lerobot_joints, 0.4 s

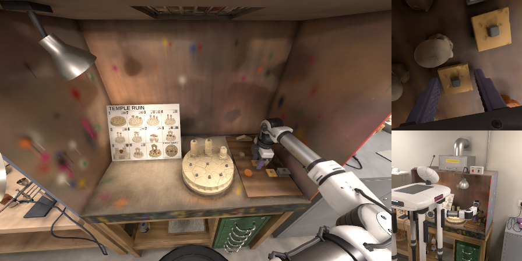R joints 82 93 -89 91 -87 91 -77, 683 -331 907, 0 0 -100, -100 7 0, 49. Torso joints 626. Base. Head -2 36. Camera 257 -3 1432, 80 -3 -59, -4 -100 0
{"j1.pos": 82.4, "j2.pos": 92.9, "j3.pos": -89.4, "j4.pos": 91.2, "j5.pos": -87.2, "j6.pos": 90.7, "j7.pos": -77.0, "grip.pos": 44, "t1.pos": 625.6, "forward.pos": 0.0, "left.pos": 0.0, "turn_left.pos": 0.0, "pan.pos": -2.2, "tilt.pos": 36.5}

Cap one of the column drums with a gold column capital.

{"j1.pos": 82.8, "j2.pos": 92.7, "j3.pos": -89.5, "j4.pos": 91.8, "j5.pos": -87.6, "j6.pos": 90.0, "j7.pos": -76.8, "grip.pos": 8, "t1.pos": 625.6, "forward.pos": 0.0, "left.pos": 0.0, "turn_left.pos": 0.0, "pan.pos": -2.2, "tilt.pos": 36.5}
